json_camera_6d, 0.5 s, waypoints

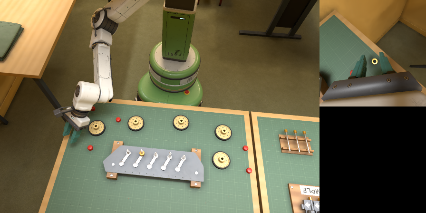R -374 125 962, -44 80 41, -74 -59 34, 39. Base. Camera 949, 1 -51 -86
{"arm": {"position": [-0.374, 0.125, 0.962], "rotation": [-0.514, 0.154, -0.844, -0.735, -0.585, 0.341], "gripper": 0.039}, "base": [0.000, 0.000, 0.000]}

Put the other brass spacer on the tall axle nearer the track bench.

{"arm": {"position": [-0.376, 0.141, 0.988], "rotation": [-0.512, 0.153, -0.845, -0.736, -0.586, 0.340], "gripper": 0.039}, "base": [0.000, 0.000, 0.000]}
